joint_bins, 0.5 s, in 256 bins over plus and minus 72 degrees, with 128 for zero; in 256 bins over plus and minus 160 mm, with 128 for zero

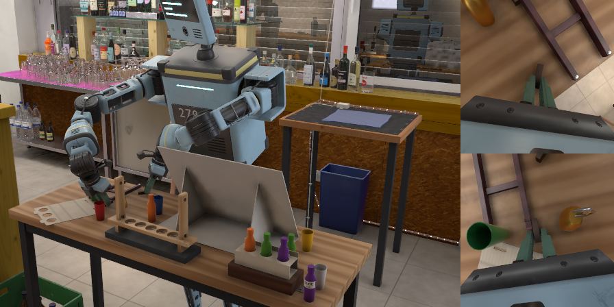R joints 91 26 -105 69 105 -87 -139, 452 -194 16, -47 0 -88, 0 100 0, 17. L joints 95 -8 -119 108 -136 63 -93, 273 -135 16, 27 -30 -92, -74 -68 1, 10. Torso joints 485. Base. Camera 1766 1109 791, -82 -48 -31, -50 86 1

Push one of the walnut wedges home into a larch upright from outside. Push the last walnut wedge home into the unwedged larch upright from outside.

131 129 127 131 130 127 129 0 130 129 130 131 129 130 129 0 128 128 128 128
